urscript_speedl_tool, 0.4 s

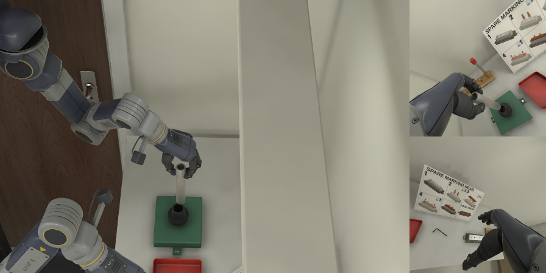R -120 1262 579, 0 100 0, 91 0 -42, 96, tips 15 -12 123, 21 106 124, 4 106 125, -13 107 122, -28 104 102. L -27 1406 968, 0 100 1, -100 0 6, 17, tips 15 -31 124, 24 -63 125, 6 -63 125, -10 -42 56, -22 -41 51. Base. Camera 1664, 2 79 61, 100 -2 0

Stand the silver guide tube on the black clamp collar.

speedl(in_tool([0.000, 0.000, 0.000, 0.00, 0.00, 0.00]), a=5) # right
rq_move(0) # right
set_thumb([0.000, 0.000, 0.000]) # right
set_index([0.000, 0.000, 0.000]) # right
set_middle([0.000, 0.000, 0.000]) # right
set_ring([0.000, 0.000, 0.000]) # right
set_little([0.000, 0.000, 0.000]) # right
speedl(in_tool([0.003, 0.014, 0.049, 0.02, 0.00, 0.02]), a=5) # left
rq_move(249) # left
set_thumb([0.000, 0.000, 0.000]) # left
set_index([0.000, 0.000, 0.000]) # left
set_middle([0.000, 0.000, 0.000]) # left
set_ring([0.000, 0.000, 0.000]) # left
set_little([0.000, 0.000, 0.000]) # left
set_base([0.000, 0.000, 0.000])
